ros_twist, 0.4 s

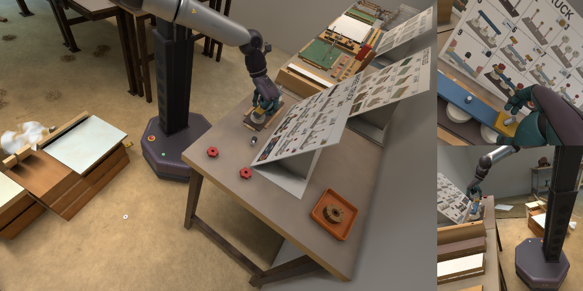R 481 25 899, 0 0 -100, 97 26 0, 42, tips 15 18 124, 24 75 126, 7 75 125, -10 41 58, -22 40 52. Base. Camera 790 -553 1412, -39 49 -78, 62 77 17

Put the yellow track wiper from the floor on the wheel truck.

twist: {linear: {x: 0.003, y: -0.005, z: 0.084}, angular: {x: 0.00, y: 0.00, z: 0.02}}
gripper: {position: 0.044}
thumb: {thumb_x: 0.000, thumb_y: 0.000, thumb_z: 0.000}
index: {index_x: -0.003, index_y: -0.002, index_z: 0.000}
middle: {middle_x: -0.002, middle_y: -0.002, middle_z: 0.000}
ring: {ring_x: -0.002, ring_y: 0.002, ring_z: 0.011}
little: {little_x: -0.002, little_y: -0.002, little_z: 0.007}
cmd_vel: {linear: {x: 0.000, y: 0.000}, angular: {z: 0.000}}
